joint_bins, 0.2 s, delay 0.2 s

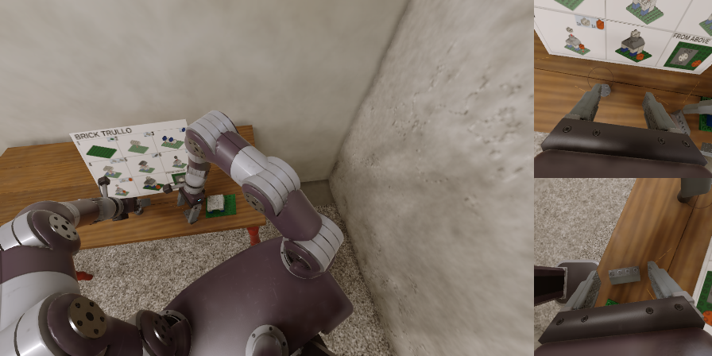R joints -20 50 15 89 -118 -36 -134, 445 70 59, -9 52 -85, 99 16 0, 83. L joints 12 12 73 57 59 21 92, 551 220 98, 49 -22 -85, -39 -92 1, 73. Torso joints 679. Base. Camera 2 -36 784, 48 -28 -83, -51 -86 0

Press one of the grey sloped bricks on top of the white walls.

126 131 130 125 132 130 126 226 128 128 128 128 128 128 128 198 128 128 128 128
